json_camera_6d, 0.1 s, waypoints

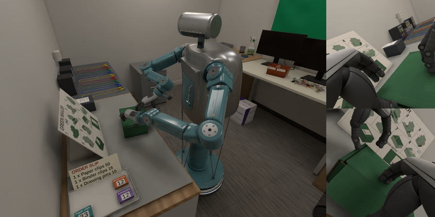R -106 29 1076, -17 86 48, -94 1 -35, 82, tips 15 -1 124, 21 95 125, 4 98 125. L -185 73 972, -25 50 83, 86 51 -4, 52, tips 15 -13 124, 21 -80 125, 4 -81 126. Base. Camera 1493, -1 -84 -54
{"right": {"position": [-0.106, 0.029, 1.076], "rotation": [0.308, 0.505, -0.806, -0.937, 0.013, -0.350], "gripper": 0.082, "thumb": [0.015, -0.001, 0.124], "index": [0.021, 0.095, 0.125], "middle": [0.004, 0.098, 0.125]}, "left": {"position": [-0.185, 0.073, 0.972], "rotation": [0.442, -0.705, 0.555, 0.861, 0.506, -0.043], "gripper": 0.052, "thumb": [0.015, -0.013, 0.124], "index": [0.021, -0.080, 0.125], "middle": [0.004, -0.081, 0.126]}, "base": [0.000, 0.000, 0.000]}

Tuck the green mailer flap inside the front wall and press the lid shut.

{"right": {"position": [-0.106, 0.028, 1.078], "rotation": [0.325, 0.502, -0.801, -0.929, 0.011, -0.369], "gripper": 0.077, "thumb": [0.015, -0.001, 0.124], "index": [0.021, 0.094, 0.125], "middle": [0.004, 0.088, 0.126]}, "left": {"position": [-0.185, 0.079, 0.976], "rotation": [0.447, -0.704, 0.552, 0.861, 0.506, -0.050], "gripper": 0.060, "thumb": [0.012, -0.006, 0.124], "index": [0.021, -0.080, 0.125], "middle": [0.004, -0.081, 0.126]}, "base": [0.000, 0.001, 0.000]}
